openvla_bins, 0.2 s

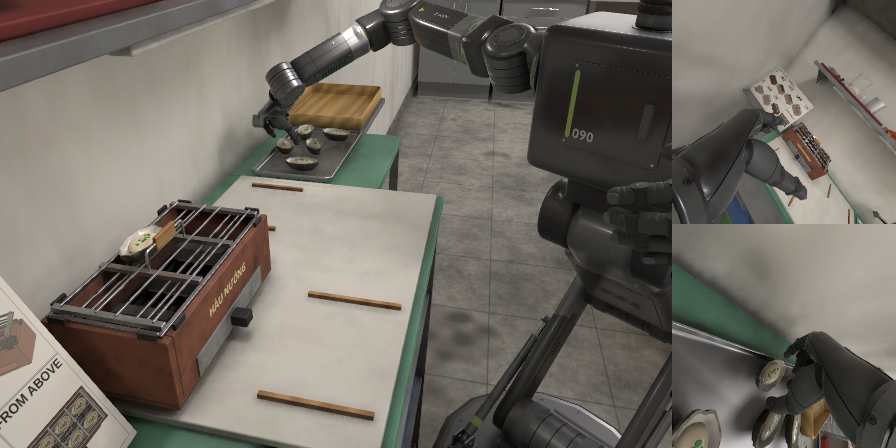R -136 -226 1439, 34 56 75, -76 -31 57, 47, tips 15 4 124, 15 89 126, 6 44 74, -10 40 66, -21 39 60. L 264 -40 463, -68 -13 73, 70 -42 58, 96, tips 15 12 123, 21 -106 124, 4 -106 125, -13 -107 122, -28 -104 102. Base. Camera 1397, -1 -87 -49

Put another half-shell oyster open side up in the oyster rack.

128 130 130 128 112 119 126 128 128 128 128 128 128 128 128 128 128 128 128 128 128 128 128 128 128 128 128 128 255 128 128 128 128 128 128 128 128 128 128 128 128 128 128 128 128 128 128
